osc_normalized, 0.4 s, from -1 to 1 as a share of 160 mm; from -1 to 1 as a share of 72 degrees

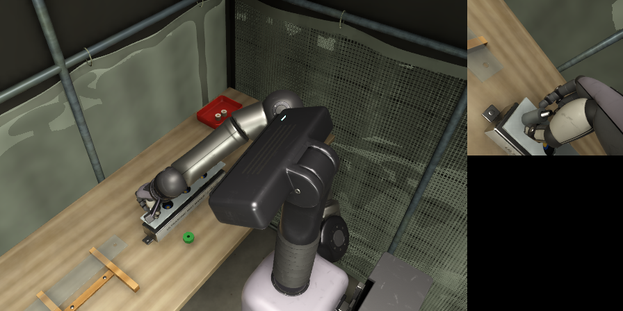R 493 -38 100, 0 0 -100, 100 0 0, 17, tips 13 19 104, 13 60 105, 6 37 57, -8 35 51. Base. Camera -101 347 977, 44 -55 -71, -79 -62 -1

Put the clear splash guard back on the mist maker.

[-0.001, 0.003, 0.107, 0.000, 0.000, 0.000, 0.56, 0.000, 0.000, 0.000, 0.000, 0.000, 0.000, -0.003, -0.001, 0.032, 0.000, -0.006, 0.024, 0.000, 0.000, 0.000]
